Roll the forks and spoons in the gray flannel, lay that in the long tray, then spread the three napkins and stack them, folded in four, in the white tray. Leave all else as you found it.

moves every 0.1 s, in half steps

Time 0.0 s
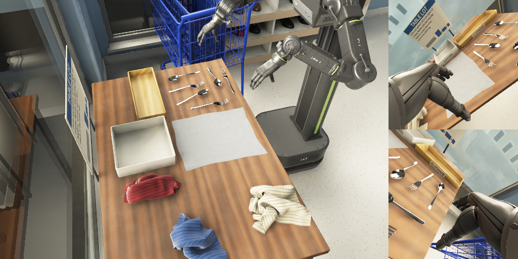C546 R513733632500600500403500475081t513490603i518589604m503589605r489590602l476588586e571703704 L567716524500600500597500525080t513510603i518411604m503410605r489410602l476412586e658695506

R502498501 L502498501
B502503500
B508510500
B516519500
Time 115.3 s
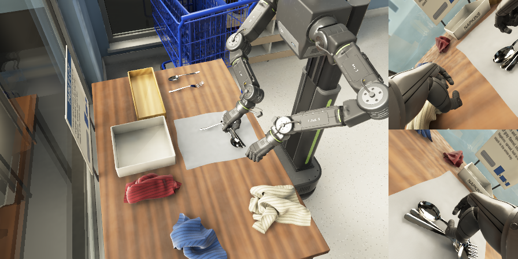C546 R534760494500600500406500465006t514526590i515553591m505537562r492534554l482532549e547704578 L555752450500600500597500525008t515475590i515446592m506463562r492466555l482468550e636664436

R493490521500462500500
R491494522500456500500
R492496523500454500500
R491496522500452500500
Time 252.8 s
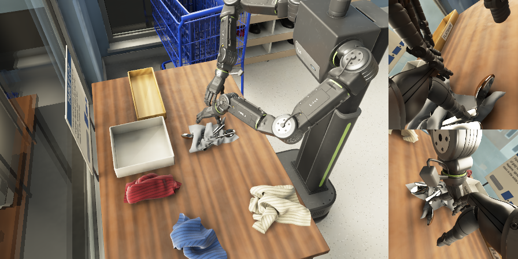C546 R520745529500600500442499419078t513494604i518585605m503585605r490585602l477584588e543669615 L511765513502600499590498457080t513512603i518411604m503411605r489410602l476412586e579707446

hold
hold
hold
hold
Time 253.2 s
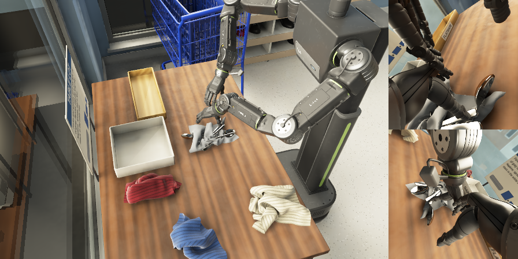C546 R520745529500600500442499419078t513494604i518585605m503585605r490585602l477584588e543669615 L511765513502600499590498457080t513512603i518411604m503411605r489410602l476412586e579707446

hold
hold
hold
hold
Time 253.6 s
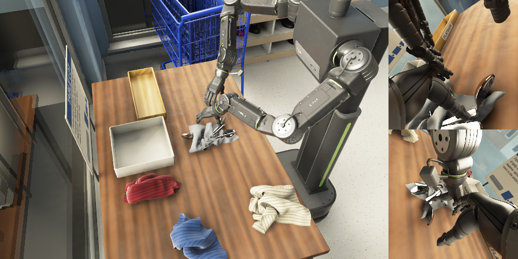C546 R520745529500600500442499419078t513494604i518585605m503585605r490585602l477584588e543669615 L511765513502600499590498457080t513512603i518411604m503411605r489410602l476412586e579707446

hold
hold
hold
hold
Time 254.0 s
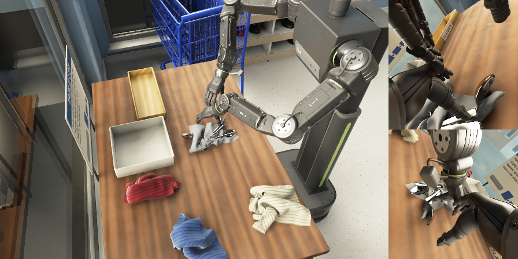C546 R520745529500600500442499419078t513494604i518585605m503585605r490585602l477584588e543669615 L511765513502600499590498457080t513512603i518411604m503411605r489410602l476412586e579707446

hold
hold
hold
hold
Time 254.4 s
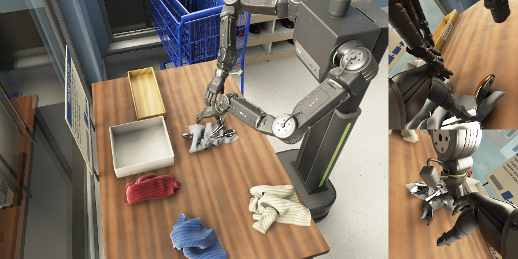C546 R520745529500600500442499419078t513494604i518585605m503585605r490585602l477584588e543669615 L511765513502600499590498457080t513512603i518411604m503411605r489410602l476412586e579707446

Lt503485504
hold
hold
hold
